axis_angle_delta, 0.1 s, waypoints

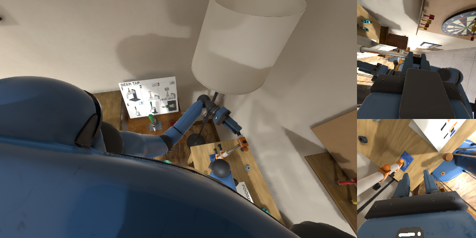R 251 -146 230, 13 -16 -98, -98 11 -14, 38. L 419 -135 467, -44 -90 0, 0 0 100, 21. Base. Camera 90 27 996, 44 20 -87, 41 -91 0

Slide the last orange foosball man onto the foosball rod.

right position: 0.1 0.1 0.1
left position: -0.2 0.1 -1.2; rotation: -0.79 0.58 0.18 0.6; gripper: 0.0
base: 0.1 0.0 0.0
